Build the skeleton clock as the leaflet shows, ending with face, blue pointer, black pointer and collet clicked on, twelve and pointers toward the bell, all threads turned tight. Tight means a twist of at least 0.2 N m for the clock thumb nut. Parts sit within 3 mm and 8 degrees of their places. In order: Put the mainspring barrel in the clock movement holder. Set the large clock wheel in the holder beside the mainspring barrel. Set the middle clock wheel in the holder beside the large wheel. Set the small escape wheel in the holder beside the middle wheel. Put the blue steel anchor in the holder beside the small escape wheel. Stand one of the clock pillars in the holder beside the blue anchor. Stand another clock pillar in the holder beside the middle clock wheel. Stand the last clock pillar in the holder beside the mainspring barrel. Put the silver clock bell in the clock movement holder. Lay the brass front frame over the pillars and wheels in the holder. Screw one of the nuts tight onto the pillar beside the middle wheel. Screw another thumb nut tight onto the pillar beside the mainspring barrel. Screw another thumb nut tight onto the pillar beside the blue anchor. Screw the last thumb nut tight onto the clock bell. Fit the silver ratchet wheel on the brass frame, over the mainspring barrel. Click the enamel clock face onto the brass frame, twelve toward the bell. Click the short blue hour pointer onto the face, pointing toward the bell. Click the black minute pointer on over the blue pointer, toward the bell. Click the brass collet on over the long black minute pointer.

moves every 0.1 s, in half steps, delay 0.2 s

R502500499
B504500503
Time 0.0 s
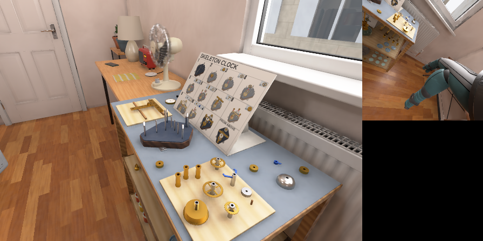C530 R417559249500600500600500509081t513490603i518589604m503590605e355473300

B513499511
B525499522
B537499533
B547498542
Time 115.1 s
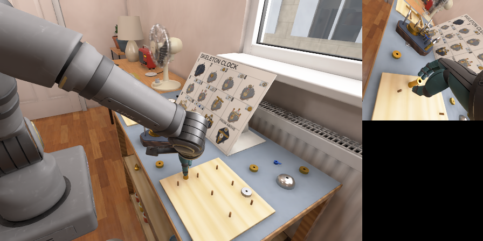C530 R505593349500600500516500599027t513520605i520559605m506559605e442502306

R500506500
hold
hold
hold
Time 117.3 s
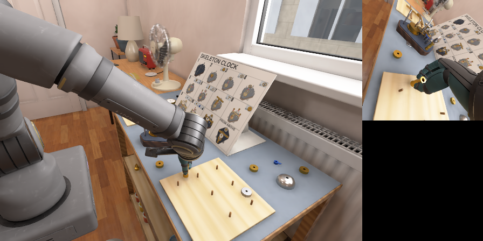C530 R505592349500600500516500599010t513527605i520550605m505550605e441501306

R448432565501490502500
R433434586501486502500
R422440598501484502500
R414450605500482500500
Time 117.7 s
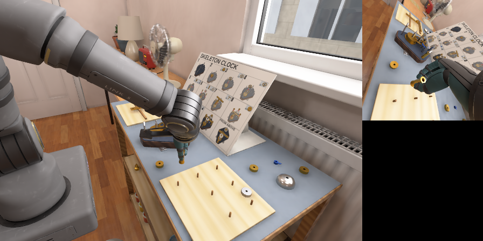C530 R501582354500600500512500599010t513527605i520550605m505550605e434496312

R410458610500480500500
R410464610501480502500
R414470608501482502500e419508590
R418476600501484502500e427512569
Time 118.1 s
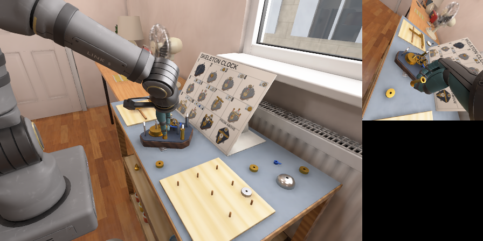C530 R487573371500600500503500600010t513527605i520550605m505550605e421492329

R429486586501486502500e444512546
R445498567501488502500e465508524
R465508545501492502500
R480516524
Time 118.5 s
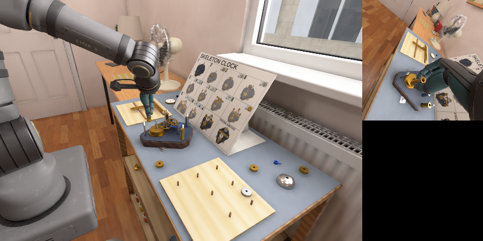C530 R473569388500600499493501600010t513527605i520550605m505550605e408493342

R494518509
R499516503
R502512499
hold
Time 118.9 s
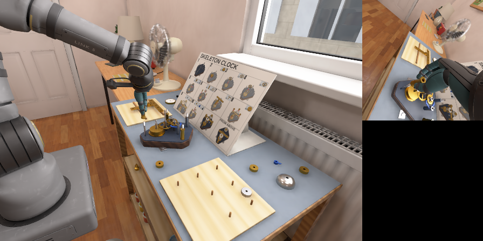C530 R468571394500600499490500599010t513527605i520550605m505550605e407494343

hold
hold
R502500499
hold
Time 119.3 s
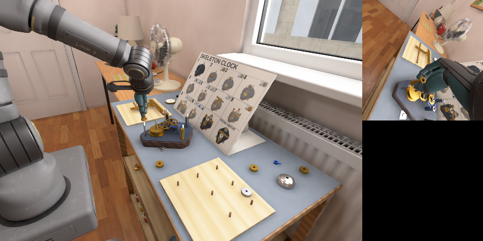C530 R468572394500600500489500599010t513527605i520550605m505550605e408493342

hold
R503502501
R503504501
R503508501
R502508499
R502508499
R502506499
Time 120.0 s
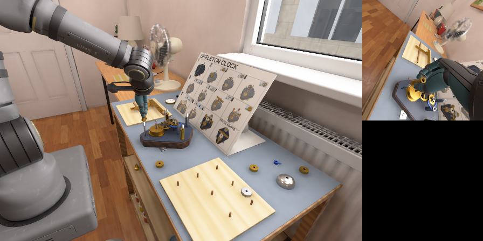C530 R469573394500600500490500599010t513527605i520550605m505550605e409493342

R502506499
R502506499
R502506499
hold
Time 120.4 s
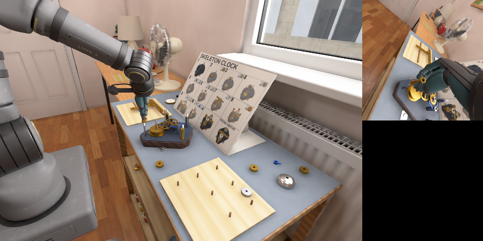C530 R469574394499600500489500599010t513527605i520550605m505550605e410493341

hold
hold
R502502499
hold
R502502499
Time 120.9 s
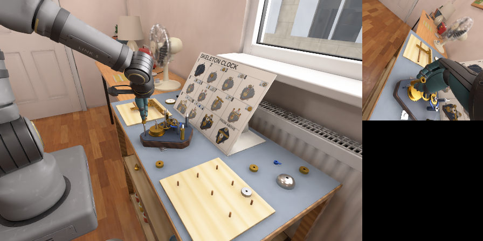C530 R469575394500600500490500599010t513527605i520550605m505550605e411493340

hold
hold
R502504499
R502506499
R502510499
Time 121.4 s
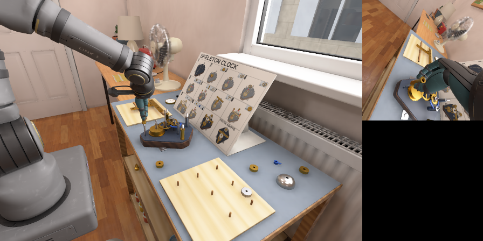C530 R469576394500600500489500599010t513527605i520550605m505550605e411493340

R500514500e511498495
R500522500e518498491
R502530499e526498489
R502536499
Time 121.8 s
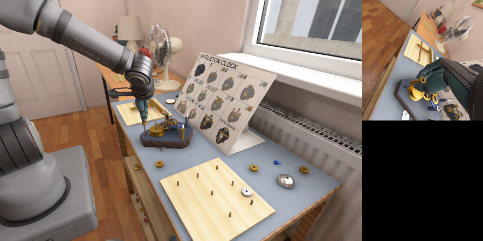C530 R469577394500600500489500599010t513527605i520550605m505550605e413492339

R502540499
R503542501
R500542500
R502536499
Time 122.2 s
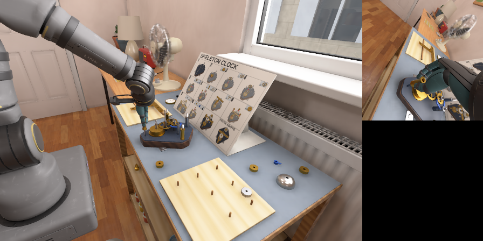C530 R469583394500600500490500599010t513527605i520550605m505550605e417492339

R502524499
R502514499
hold
hold
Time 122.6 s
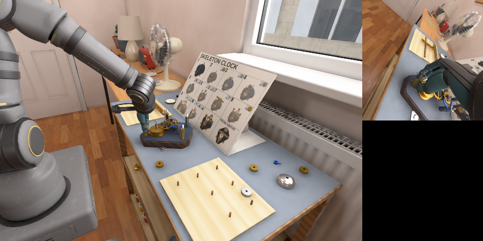C530 R469589394499600500489500599010t513527605i520550605m505550605e417494346

hold
Rt499502500m500499500
Rt500501500m500499500
Rt500499500i500501500m500501500
Rt500499500i500502500
Rt500498500i500503500m500502500
Rt500497500i500503500m500503500
Rt500494500i500506500m500507500
hold
